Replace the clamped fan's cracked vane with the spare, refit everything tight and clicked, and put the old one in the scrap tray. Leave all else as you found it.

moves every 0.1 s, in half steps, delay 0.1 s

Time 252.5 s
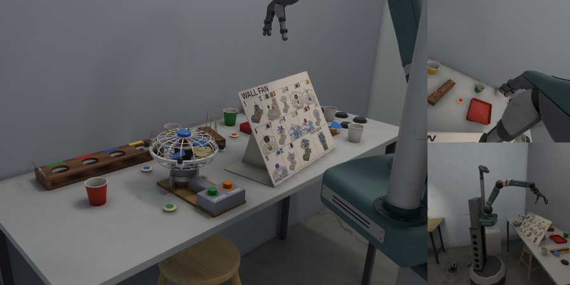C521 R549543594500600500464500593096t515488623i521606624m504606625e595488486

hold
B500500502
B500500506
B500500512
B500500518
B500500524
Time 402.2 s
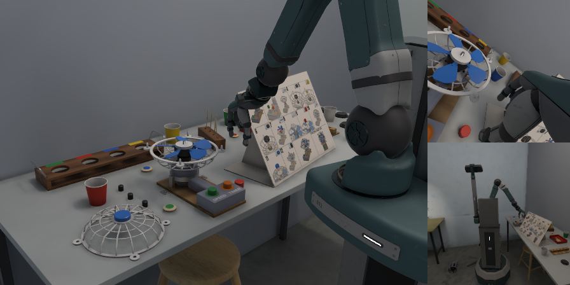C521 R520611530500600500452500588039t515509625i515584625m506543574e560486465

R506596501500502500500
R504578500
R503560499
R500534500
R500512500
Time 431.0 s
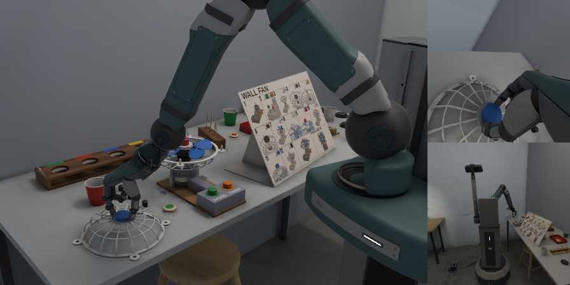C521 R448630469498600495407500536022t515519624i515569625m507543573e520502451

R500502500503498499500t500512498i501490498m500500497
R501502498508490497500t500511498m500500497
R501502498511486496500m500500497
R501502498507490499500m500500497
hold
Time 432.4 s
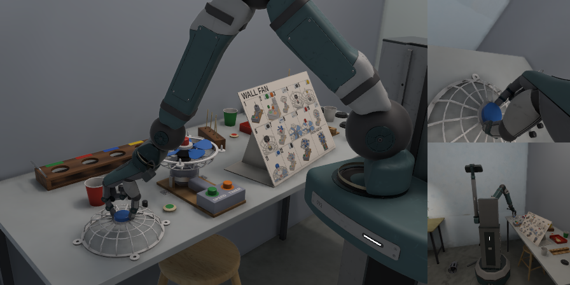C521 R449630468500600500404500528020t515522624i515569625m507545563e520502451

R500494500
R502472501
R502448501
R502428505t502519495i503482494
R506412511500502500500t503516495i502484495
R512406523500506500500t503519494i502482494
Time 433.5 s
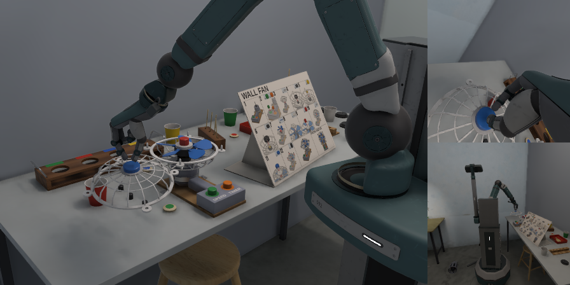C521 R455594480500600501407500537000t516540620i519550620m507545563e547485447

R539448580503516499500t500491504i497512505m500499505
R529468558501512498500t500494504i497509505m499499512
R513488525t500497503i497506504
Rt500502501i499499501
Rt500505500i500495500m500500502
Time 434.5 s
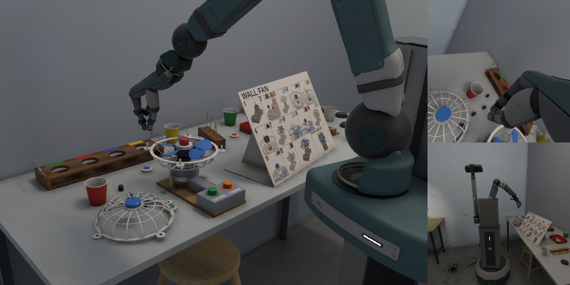C521 R462585493501600502411500546000t515540625i517553626m506543574e553483448

R493520491498498499500t499483501i498516502
R491528485t499472500i498525500
R489532484498496499500t500474499i499528499
R486540481498496499500t500483499
R484548478498496499500i500510499
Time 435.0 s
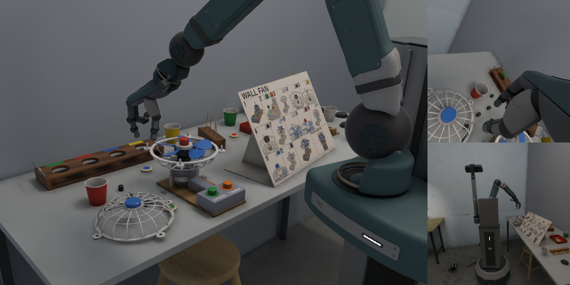C521 R459591490502600501410502544030t515515625i515577626m506543574e547485449

R482554477499494497500
R482556475499494497500
R484556478498496499500
R485556478498496499500
R486554481
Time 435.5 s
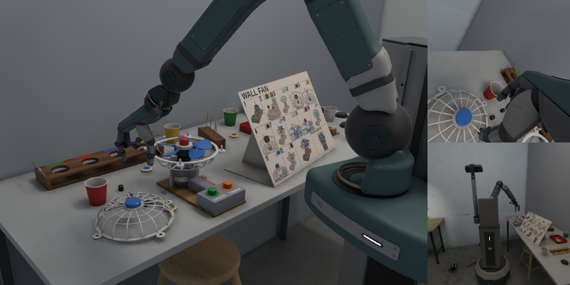C521 R455606484504600499408504540038t515510624i515583625m506543574e536491452

R490552487498498499500
R493546491
R495538491
R498534495
R499530497
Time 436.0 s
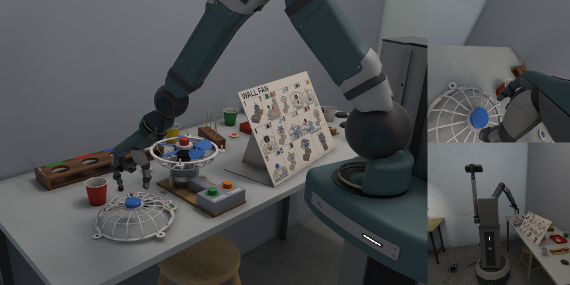C521 R453619481505600498408505538038t515510624i515583625m506543574e528496454

R498518499
hold
R501500498
hold
Rt501504500i500496500
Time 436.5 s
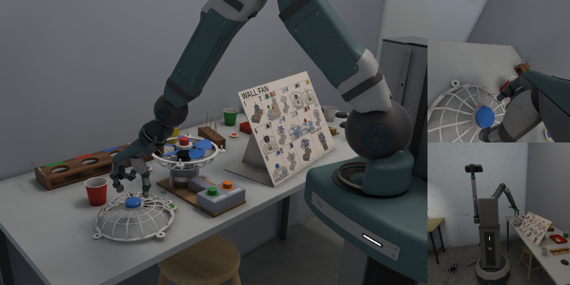C521 R453622481504600498408505538038t515510624i515583625m506543574e527498455

R499512502t501506500i500495500
R499528502
R499532502t500504500i500495500
R499526502t500504500i500495500
R502514501i500495500
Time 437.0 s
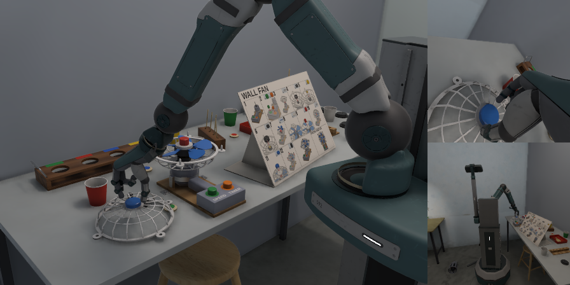C521 R453628482505600498408505538029t516516625i515577625m506543574e523501456

R500506500t500504500i500495500
R500502500t500504500i500495500
Rt500504500i500495500
Rt499500500i500498500
R500502500t500508498i500492498m500500499
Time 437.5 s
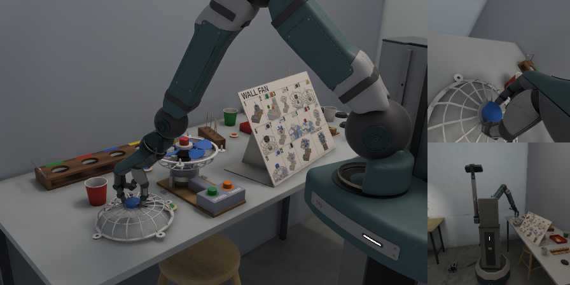C521 R453629482504600498408505538022t516520625i516571626m506543574e523501457

Rt501518496i502483495m500500497
Rt502527493i503475492
Rt502526493m500500497
Rt502527492i503475492m500500497
Rm500500497
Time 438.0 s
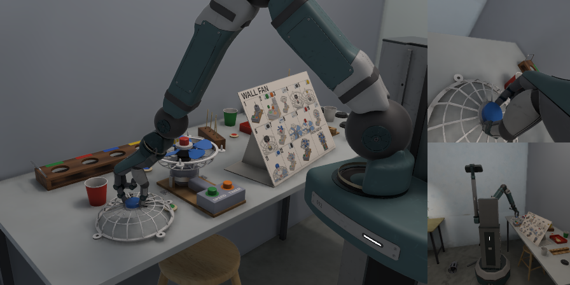C521 R453629482504600498408505538020t515522624i515570625m506543570e523501457

Rm500500497
hold
Rt502525493m500500497
hold
R500490500
R501478498m500501497
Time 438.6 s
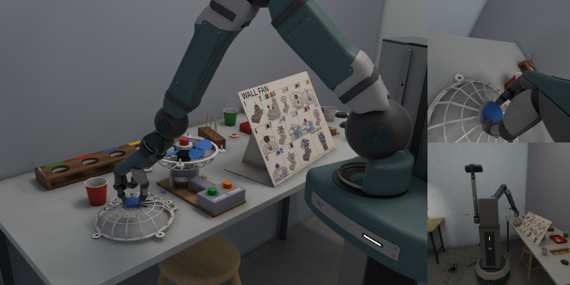C521 R453629482504600498408505538019t515522624i514570625m506543566e523501457

R496468485501498503500
R491466470501494503500
R484478456500492504500
R480494446498492506500
R484512452498494506500
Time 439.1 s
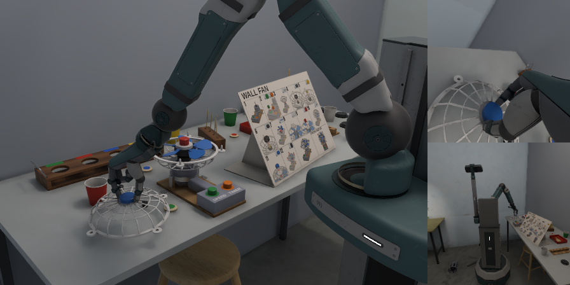C521 R450623473501600498406502533020t515522624i514570625m506544563e526498452

R488528467498496504500
R493532482
R497530492
R501518498
hold
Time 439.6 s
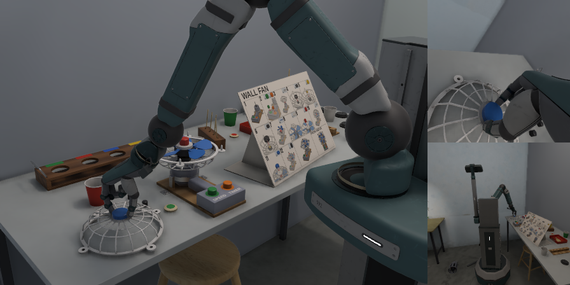C521 R448630468500600497405501532020t515522624i514570625m506544563e521502451

hold
R500502500t501525493m500501500
R500506500499502502500t500521494i504477493
R500504500494510504500t500519495i504480494
R501502503487520505500t500515497i503484496m500500499
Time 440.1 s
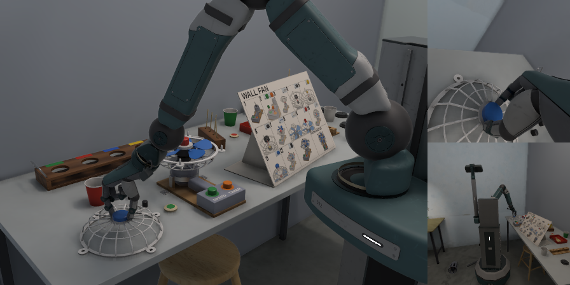C521 R448630468498600496406500535020t514522624i515570625m506545563e520502451

R503502503484524506500t500512498i502487497
R503500503484524506500
R504500502483524508500t503513497
R503502503483524508500
R503502503484524511500
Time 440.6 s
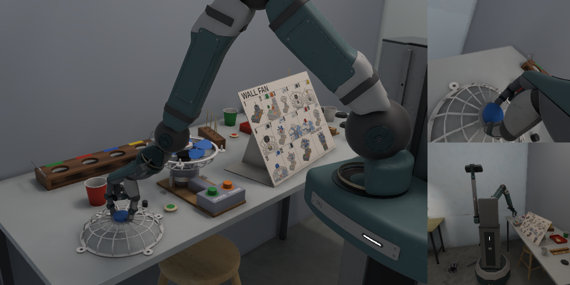C521 R448630468488598482417500555021t512521624i516570625m506545562e520502452

R504502502484522511500
R504502502491514505500
Rt505513498
R499502502500500500500
hold
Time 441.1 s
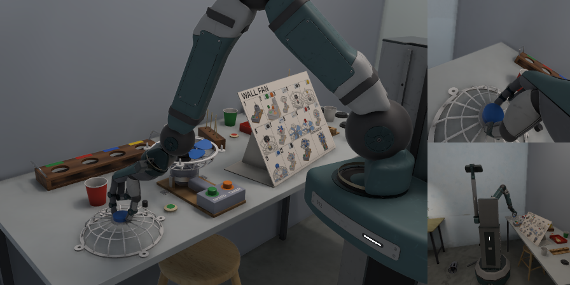C521 R448630468481595477423500563021t513521624i516570625m506545562e520502453

R500502500500502500500
R502500501497506503500
R502500501493510506500t505513497
R501500503492512508500
R502500501492512508500
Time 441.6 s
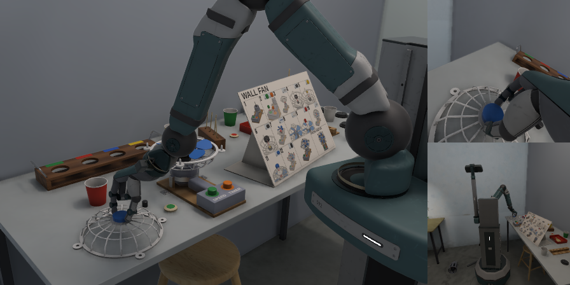C521 R448630468476594475427500568021t515521624i516570625m506545562e520503453

R502500501494508504500
hold
hold
R500500500500500500500
hold
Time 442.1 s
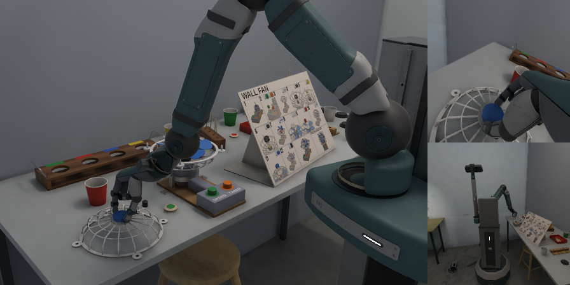C521 R449630469473593473429500571021t515521624i516570625m506545562e520503453

hold
R499500497t502510498i501491498
Rt500504500i500497500
Rt500499500i500501500
Rt500497500i500503500
Rt500495500i500505500
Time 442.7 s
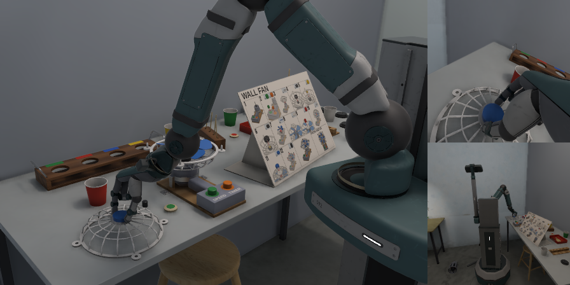C521 R448630469473593473429500571024t515519624i515572625m506545562e520503453

Rt500493500i500508500m500499505
Rt500496500m500498507
Ri500504500m500498508
Rm500499507
Rm500500505
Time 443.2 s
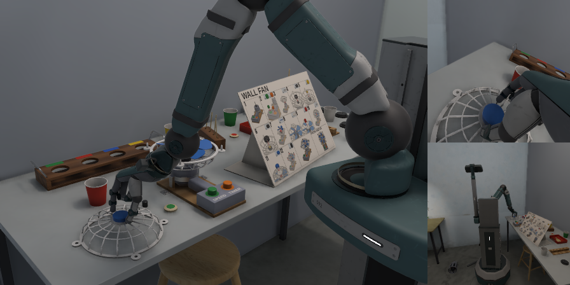C521 R448630468473593473429500571032t515514624i515579625m506543570e520503453

R500500500501498498500
R498498499507490494500m500501502
R496494498514480488500
R496494498516474487500
R497498497516474487500
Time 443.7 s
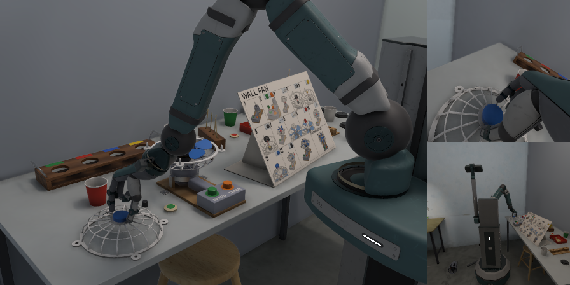C521 R448630468483596479421500561032t515514624i515579625m506544574e521502453

R497500497518474488500
R497498497517474490500
R499498497517474490500
R497500497518474493500
R497500497518472493500
